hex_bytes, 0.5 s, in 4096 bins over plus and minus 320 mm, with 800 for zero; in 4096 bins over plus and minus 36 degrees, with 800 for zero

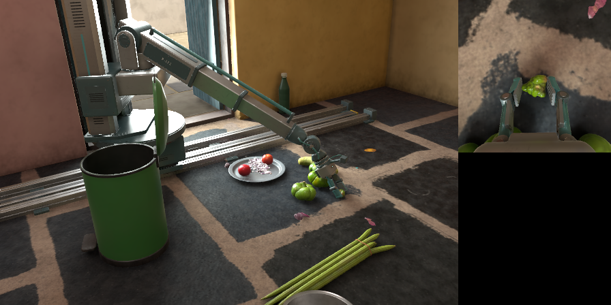R 405 904 1546, 48 82 -31, -54 0 -84, 45. Base. Camera 923, -2 41 91, 100 6 0

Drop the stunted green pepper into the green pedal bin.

800800800800800800B13800800800
